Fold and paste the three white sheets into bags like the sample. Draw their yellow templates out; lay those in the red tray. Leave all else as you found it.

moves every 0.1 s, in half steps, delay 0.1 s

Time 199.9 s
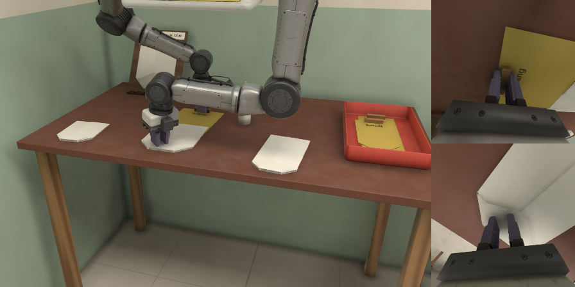C526 R457628515488598517580499560019e543583489 L489630588500600499465499406013e416546590

R498512480 L529500590e546484520
R498512477 L528498586
R498512483 L524498572
R499512486 L517500551
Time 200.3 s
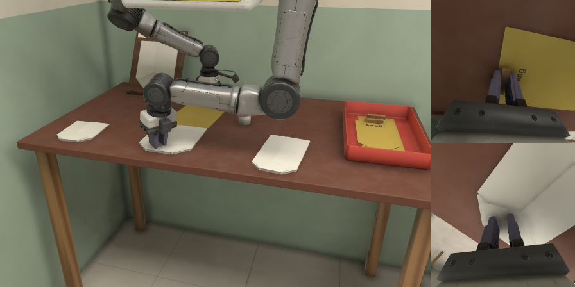C526 R456628512488598517580499560019e542583487 L495630607500600499465500406013e425543594

L508502525
hold
hold
hold
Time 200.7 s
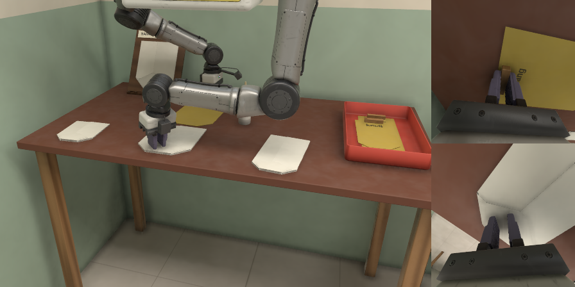C526 R456628510488598517580499560019e542583486 L497630615501600500465500406013e429542595

hold
hold
L499502494
hold
L499502494
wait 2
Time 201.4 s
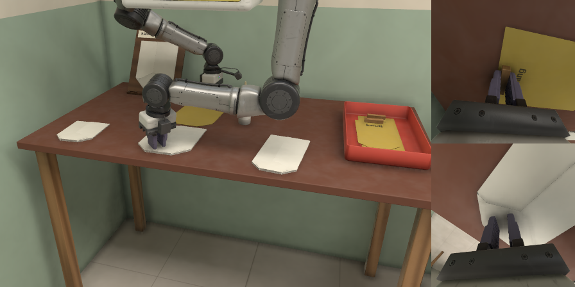C526 R456628510488598517580499560019e542583486 L497630614500600500465500406013e429542595

R502486494 L500474497
R506456492e506500502 L501446498
R515414492500498500500e513500500 L502410501
R534396487e522500495 L500388503
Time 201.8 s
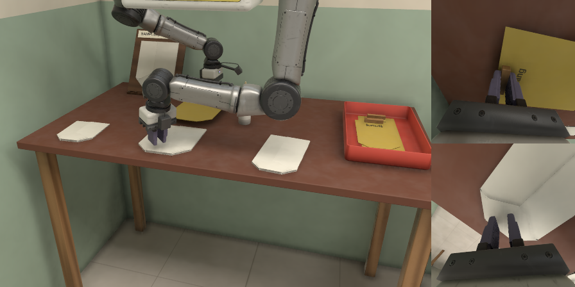C526 R457622509488598517580499560019e542583486 L497623614500600500465500406013e427540596

R565412469500494497500e548500486 L503376500
R594446453498490496500e580498479 L505376497499496502500
R614476444497488495500e604492472 L512378492499484502500
R619498445498490493500e615482471 L522384487499470502500
